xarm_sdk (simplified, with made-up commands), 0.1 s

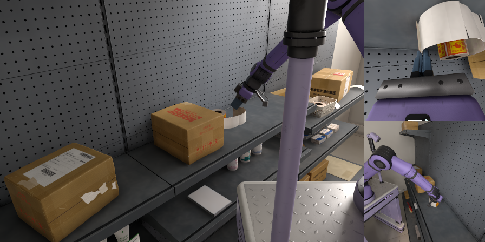R 896 235 61, 14 55 -82, -97 25 0, 0. Camera -276 364 517, 91 9 -41, 7 -100 -6
arm.set_servo_cartesian([895.9, 234.6, 61.4, -179.9, 34.7, -104.5])
arm.set_gripper_position(0)

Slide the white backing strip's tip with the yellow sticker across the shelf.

arm.set_servo_cartesian([917.2, 212.4, 62.2, -179.9, 34.7, -104.4])
